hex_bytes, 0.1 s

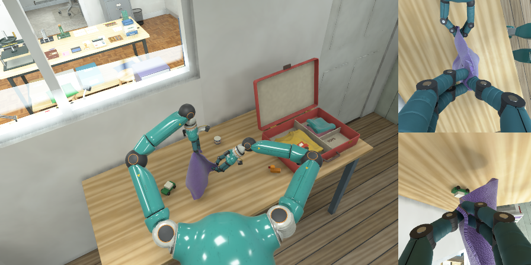R -12 1142 973, -76 65 -3, 5 2 -100, 0, tips 0 -7 146, 12 4 146, -12 6 147. L -97 959 942, 8 100 1, 6 1 -100, 0, tips 0 12 145, 12 -2 147, -12 -2 146. Base. Camera 1334, -6 67 74, 100 9 0

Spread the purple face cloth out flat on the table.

80F80179A7ED84A80EFFF8008008008008008008008008007E17F980A80F8497FBFFE800800800800800800800800800800800800
